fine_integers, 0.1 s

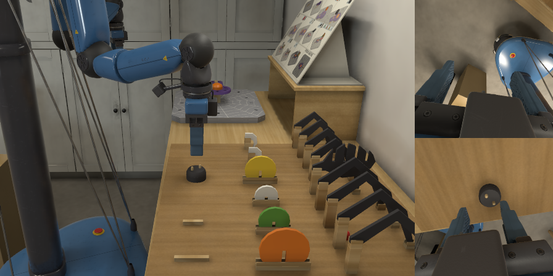R 274 -495 92, 0 1 -100, -39 -92 -2, 52. L 270 420 126, 0 1 -100, 0 -100 -1, 94. Base. Camera -43 -1306 470, 36 85 -38, 92 -39 1
27407,-49543,9165,-30621,6287,-26,5212,27027,41974,12613,-31356,20,-45,9400,0,0,0

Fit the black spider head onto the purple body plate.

26894,-50434,8571,-30703,6304,28,5212,27013,42012,12613,-31354,20,-40,9400,1,7,4
